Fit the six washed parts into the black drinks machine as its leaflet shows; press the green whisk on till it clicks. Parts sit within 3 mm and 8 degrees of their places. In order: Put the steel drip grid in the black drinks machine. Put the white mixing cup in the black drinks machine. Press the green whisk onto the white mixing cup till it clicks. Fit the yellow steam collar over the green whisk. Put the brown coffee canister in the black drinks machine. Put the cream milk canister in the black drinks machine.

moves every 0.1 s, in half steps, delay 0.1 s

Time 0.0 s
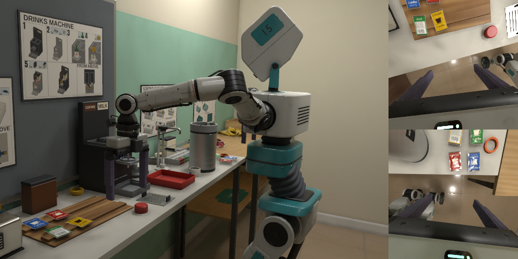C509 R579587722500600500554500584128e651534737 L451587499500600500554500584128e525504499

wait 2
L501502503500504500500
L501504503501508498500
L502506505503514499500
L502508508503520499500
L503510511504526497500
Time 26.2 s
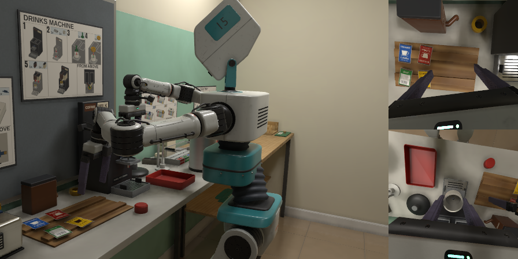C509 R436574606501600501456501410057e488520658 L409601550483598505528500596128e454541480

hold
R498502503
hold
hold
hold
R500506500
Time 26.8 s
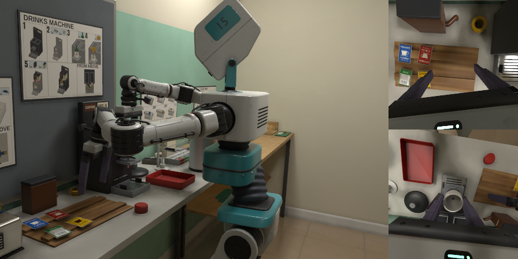C509 R432575606500600500456500410057e488520655 L409601551483598505528500596128e454541480

R497514501
R497520501
R500524500
R500524500
R500524500
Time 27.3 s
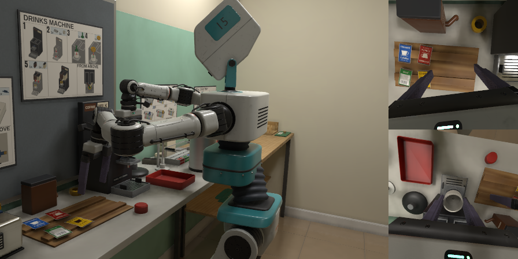C509 R432580606500600500456500410057e487522656 L409601551483598505528500596128e454541480

R500524500
R500522500
R500512500
hold
hold
R500504500500500500523
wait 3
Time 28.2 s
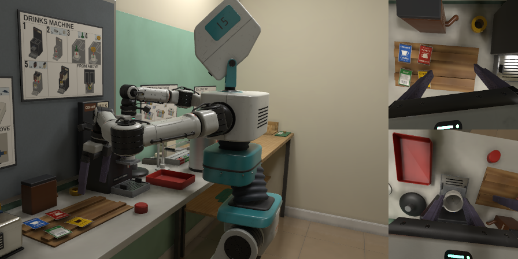C509 R432585606500600500456500410057e487525656 L410601551483598505528500596128e454541480

hold
hold
hold
hold
R501470503
R506444510
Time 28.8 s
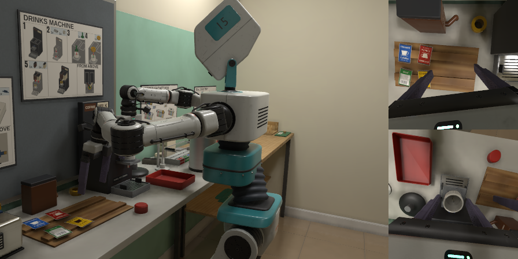C509 R432585606500600500456500410080e487525656 L409601551483598505528500596128e454541480

R524444543498500499500
R543456579497500496500
R553464598
R555470602500500496500e550478594
R557472603498500495500e558474589
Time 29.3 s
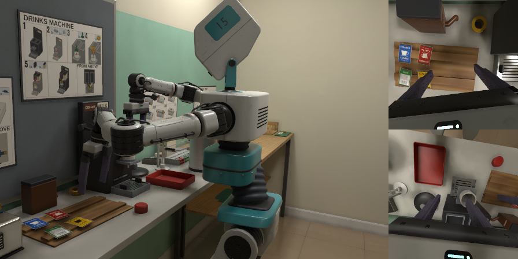C509 R438573619500600499456499410080e493519672 L409601551483598505528500596128e454541480

R556472605498500495500e563478583
R558472606499500493500e569472573
R556470605498500492500e571474565
R554466604496500491500e571470553
R554464604496500486500e569462541
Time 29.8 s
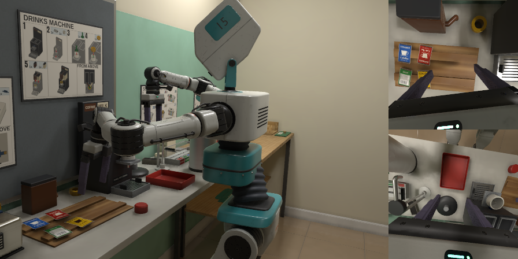C509 R454565647504600498456500410080e512512694 L409601551484599505528500596128e454541480

R550466603494500485500e562460528
R546474606494498485500e556464520
R547482609496498486500e552474518
R546490610497500489500e550480517
R546494610498500492500e550484514
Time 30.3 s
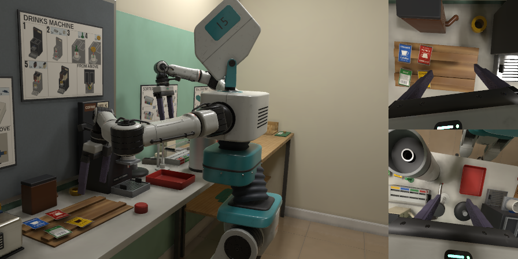C509 R469556680516598492457500410080e529503703 L409601551483599505528500596128e454541480

R546498610498500495500e540498515
R547504609498500495500e533512519
R550512608499500493500e527518517
R554526601499500493500e527522517
R558542594499500493500e526528519
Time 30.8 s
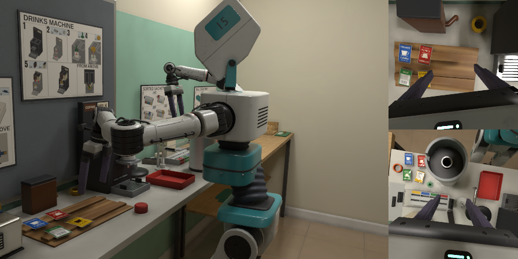C509 R481556707522597488457499410080e540504708 L409601551483598505528500596128e454541480

R560560581498498492500e528532520
R559576567498498492500
R556590552499500493500
R555598537499500493500
R553600527498500495500
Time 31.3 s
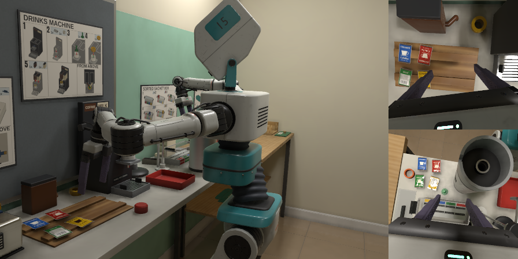C509 R499574731529595486457500410080e549513713 L409601551483598505528500596128e454541480

R548596520498500495500
R535574515
R524550511499498497500
R513524505
hold
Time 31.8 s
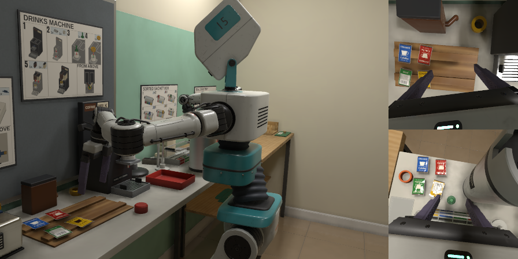C509 R510597736534593484458500409080e554523716 L409601551483598505528500596128e454541480

hold
hold
hold
hold
R500522500500502500465
R500544500
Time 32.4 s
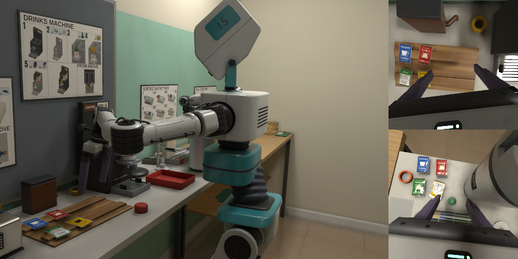C509 R511598737534593484458500409080e555523716 L409601551483598505528500596128e454541480

R500552500
R500550500
R500544500
R500534500
R500520500
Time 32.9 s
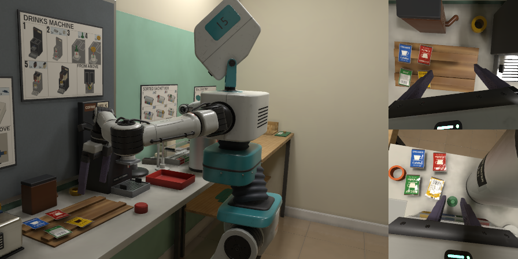C509 R511610736534592484457500410045e553527716 L409601551483598505528500596128e454541480

R500506500
hold
hold
R500500500500500500460
R500500500500500500460
R500500500500500500460
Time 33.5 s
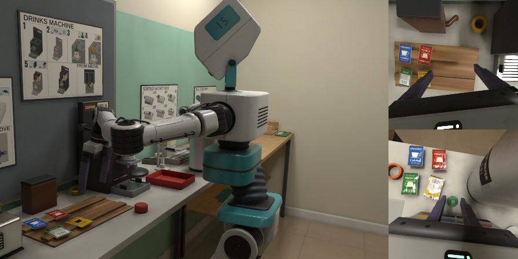C509 R511613736534593484457500410045e552528716 L409601551483598505528500596128e454541480

hold
R500500500500500500476
hold
R500484500499498502500
R500456500
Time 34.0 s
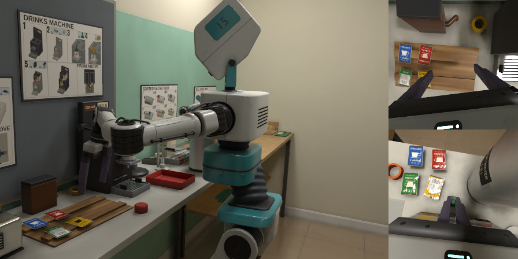C509 R511613736534593484457500410014e552528716 L409601551483598505528500596128e454541480

R499426497498492503500
R497402494496482507500
R494388490493476508500
R495384488492472510500e514464496
R485386485492466510500e504462493
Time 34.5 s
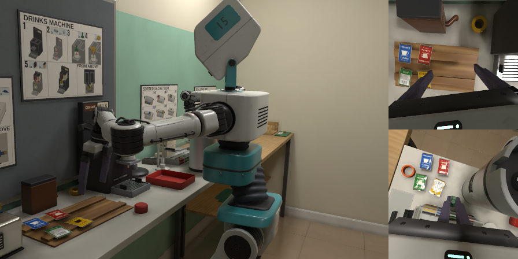C509 R510588735530594486471494404014e559522716 L409601551483598505528500596128e454541480

R470390481493460512500e489462491
R446402474492456514500e467462489
R424418469491450516500e447460484
R408438464493446517500e437452477
R397454459495448518500e433458472
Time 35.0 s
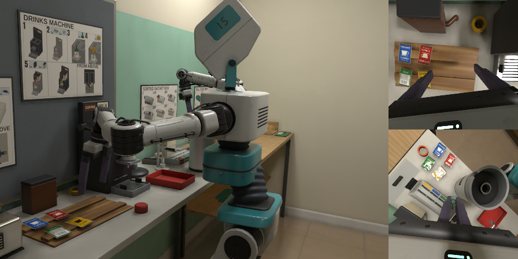C509 R495561728521597490515486402014e553511713 L409601551483598505528500596128e454541480

R400460449497448517500e437470474
R410460436497450517500e447476475
R430456420498454515500e465470476
R456452407499460513500e489460475
R473456396500462512500e500462479
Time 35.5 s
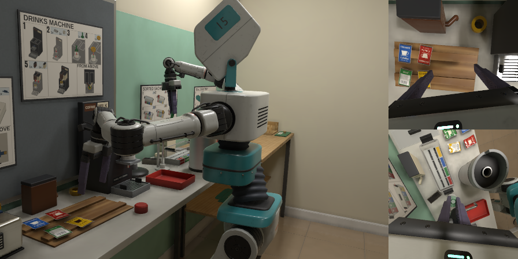C509 R472549710511599495560490421014e537501706 L409601551483599505528500596128e454541480

R479470390500458512500
R474486387500452512500
R468502386502446513500
R464516388505440512500
R460524391507436513500e466492479
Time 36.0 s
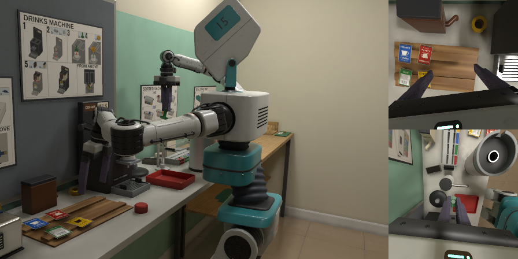C509 R464544679500600501590500457014e535495701 L409601551483599505528500596128e454541480

R459528393507436513500e460492473
R459530393509436512500e454496467
R456530393512436511500e448498462
R456528393514434512500e439504457
R456528393515434511500
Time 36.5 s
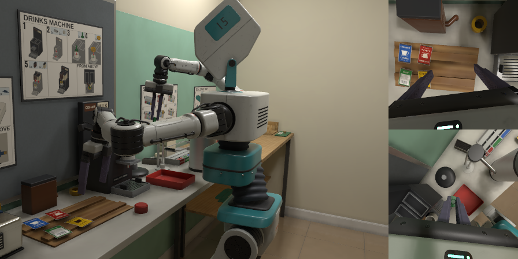C509 R453552649487599508597512519014e522493692 L409601551483598505528500596128e454541480

R456530393517436510500
R457528392520438509500
R459528393521438507500
R459528397521440507500
R459528406521444507500
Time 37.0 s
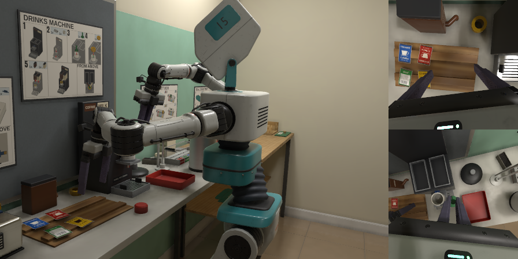C509 R441560619473595514567508574014e504494673 L409601550483598505528500596128e454541480

R458526431518456505500
R458528469510476503500
R466522495503490502500
hold
hold
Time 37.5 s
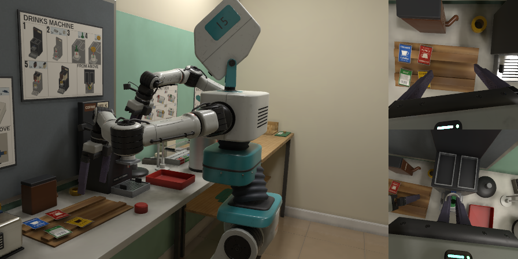C509 R431567607466593516543500590014e496499658 L409601551483598505528500596128e454541480

hold
R499500502
hold
R498504503
R495508504
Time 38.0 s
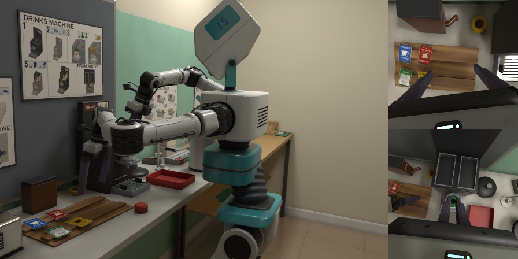C509 R431567607466593516543501590014e495499659 L409601551483598505528500596128e454541480

R496512503
R500514500
R501520498
R500524500
R500524500
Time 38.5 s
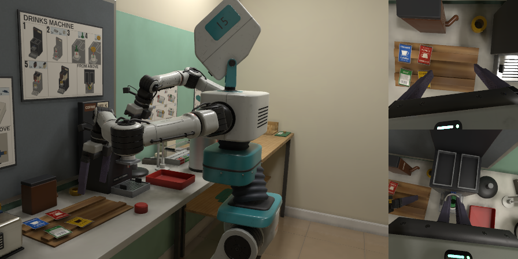C509 R431570607466593516544501590014e495501659 L409601551483598505528500596128e454541480

R500522500e499502497
R499522502
R499524502
R499524502
R499526502
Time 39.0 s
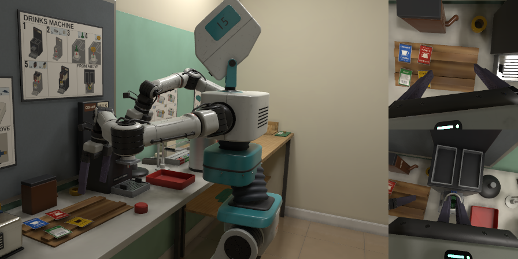C509 R431576607466593516544501590014e494502659 L410601550483598505528500596128e454541480

hold
hold
R499508502
R499502502
R499498502
R501494503
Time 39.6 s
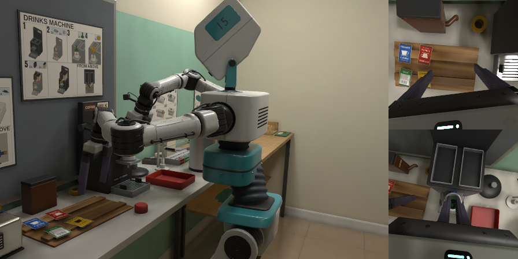C509 R430577607466593516543501590014e494503659 L410601551483598505528500596128e454541480

hold
R501494503502500501500
hold
hold
R499494502502500501524
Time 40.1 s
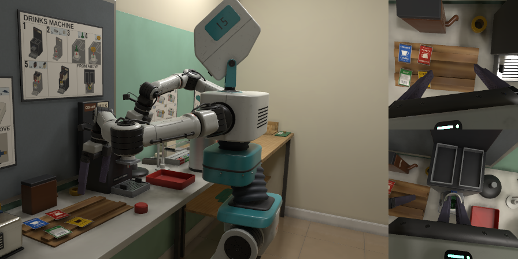C509 R430577607466593515543501590014e494503659 L409601550483599505528500596128e454541480

hold
hold
hold
hold
hold
hold
